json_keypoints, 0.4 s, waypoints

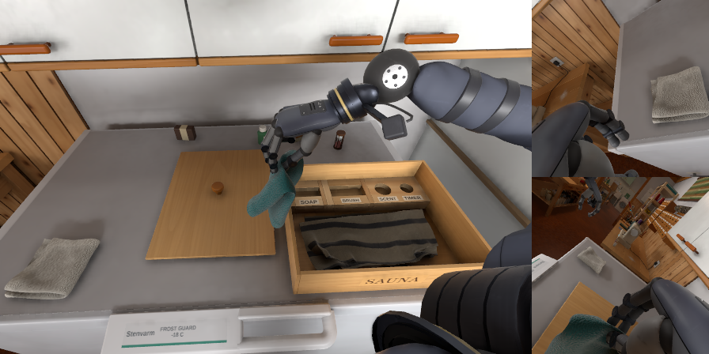R 407 -227 241, 14 25 -96, 41 86 29, 3, tips 18 40 123, 25 57 126, 6 57 126, -10 43 56, -22 42 51. L 426 387 176, 0 0 -100, -100 0 0, 36, tips 15 -22 124, 24 -73 126, 7 -72 125, -10 -40 66, -21 -40 59. Base. Head -27 45. Camera 116 -52 547, 63 -31 -71, -45 -89 -1
{"right": {"points": [390.3, -257.7, 355.8, 402.1, -236.9, 237.6, 411.4, -217.4, 244.2], "thumb": [18.0, 39.6, 123.1], "index": [24.6, 57.5, 125.8], "middle": [6.2, 56.8, 125.9], "ring": [-9.7, 42.9, 55.8], "little": [-21.9, 42.1, 51.0]}, "left": {"points": [426.0, 386.6, 295.6, 397.8, 386.9, 175.6, 453.6, 386.9, 175.5], "thumb": [15.0, -21.5, 124.1], "index": [24.0, -72.6, 125.7], "middle": [6.7, -72.2, 125.1], "ring": [-9.8, -40.2, 66.0], "little": [-21.1, -39.6, 59.3]}, "base": [0.0, 0.0, 0.000], "head": [-0.471, 0.784]}

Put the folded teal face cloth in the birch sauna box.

{"right": {"points": [332.3, -340.9, 358.7, 345.1, -315.1, 241.8, 353.1, -297.8, 248.2], "thumb": [21.5, 78.9, 99.1], "index": [18.9, 34.0, 114.7], "middle": [4.3, 33.5, 111.7], "ring": [-10.2, 42.5, 55.9], "little": [-21.6, 42.1, 51.0]}, "left": {"points": [427.1, 384.6, 296.1, 398.9, 385.2, 176.2, 454.8, 385.2, 176.1], "thumb": [14.9, -21.6, 124.1], "index": [23.8, -72.4, 125.6], "middle": [6.7, -72.1, 125.1], "ring": [-9.9, -40.1, 66.0], "little": [-21.7, -39.5, 59.3]}, "base": [0.1, -0.1, 0.000], "head": [-0.470, 0.784]}
